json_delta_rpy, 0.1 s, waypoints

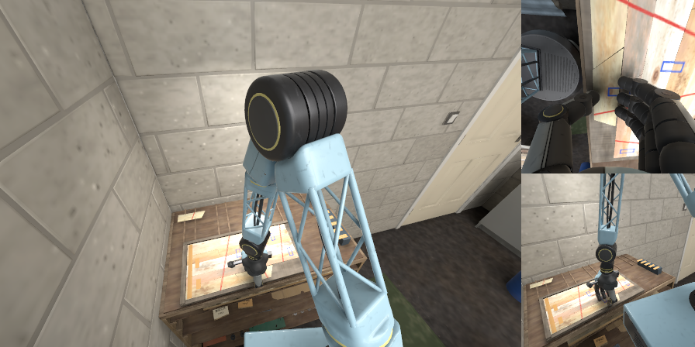R 421 202 51, 8 2 -100, 98 18 9, 29, tips 0 -27 176, 30 25 178, 0 25 178, -30 25 178. Base. Camera 26 199 885, 79 -4 -61, -5 -100 0

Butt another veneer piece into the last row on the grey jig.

{"arm": {"position": {"x": 6.3, "y": 5.7, "z": 0.0}, "rotation": {"roll": -0.4, "pitch": -0.1, "yaw": 0.0}, "grip": 0.20, "thumb": {"thumb_x": 0.0, "thumb_y": -0.1, "thumb_z": 0.1}, "index": {"index_x": 0.0, "index_y": 0.3, "index_z": -0.2}, "middle": {"middle_x": 0.0, "middle_y": -0.3, "middle_z": -0.1}, "ring": {"ring_x": 0.0, "ring_y": 0.3, "ring_z": 0.1}}}
